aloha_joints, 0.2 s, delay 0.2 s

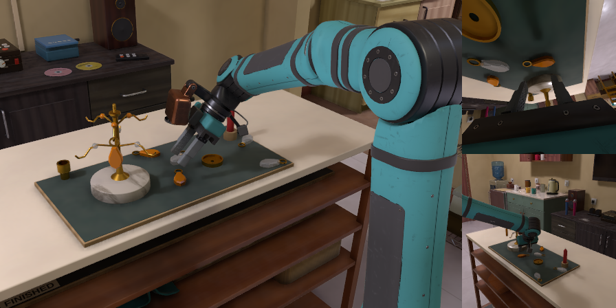R joints 26 4 110 42 70 -105, 675 -147 73, 31 55 -77, -88 48 -1, 48. Camera -57 567 615, 56 -69 -47, -77 -64 3
[0.461, 0.067, 1.923, 0.742, 1.213, -1.826, 0.43]

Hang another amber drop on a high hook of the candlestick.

[0.478, 0.177, 1.811, 0.710, 1.472, -2.095, 0.43]
